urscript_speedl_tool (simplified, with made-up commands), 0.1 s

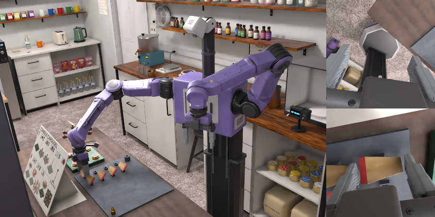R -478 939 1497, 0 100 0, -58 0 81, 72. L 101 630 1164, 0 100 0, -91 0 41, 94. Base. Camera 987, -2 38 93, 100 7 0

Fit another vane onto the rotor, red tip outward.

right: speedl(in_tool([0.000, 0.000, 0.000, 0.00, 0.00, 0.00]), a=5)
right: rq_move(114)
left: speedl(in_tool([0.000, 0.000, 0.000, 0.00, 0.00, 0.00]), a=5)
left: rq_move(0)
set_base([0.000, 0.000, 0.00])
